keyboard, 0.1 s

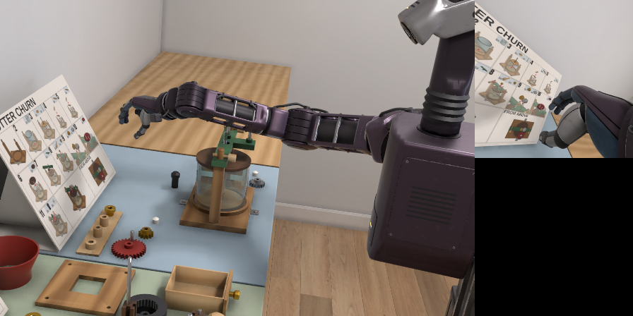R -205 512 1373, -40 88 25, -68 -47 57, 38, tips 12 14 104, 20 64 105, 5 65 105, -8 33 55, -17 32 50. Base. Camera 710, 4 38 92, 99 -10 0

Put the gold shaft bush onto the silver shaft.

> a4 f18 s14 k2 e2 l2
